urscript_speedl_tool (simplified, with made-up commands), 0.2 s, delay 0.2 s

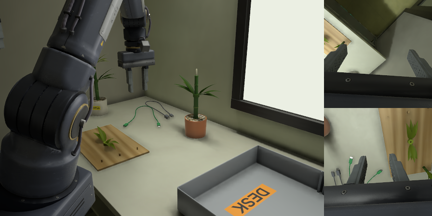R -86 236 867, 0 100 0, -88 0 -48, 40. L -536 80 822, 0 100 0, -97 0 23, 110. Base. Camera 1110, -1 34 94, 100 2 0

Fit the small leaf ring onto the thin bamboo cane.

right: speedl(in_tool([-0.053, 0.171, 0.150, 0.01, 0.01, -0.15]), a=5)
right: rq_move(162)
left: speedl(in_tool([0.000, 0.000, 0.000, 0.00, 0.00, 0.00]), a=5)
left: rq_move(0)
set_base([0.000, 0.000, 0.00])
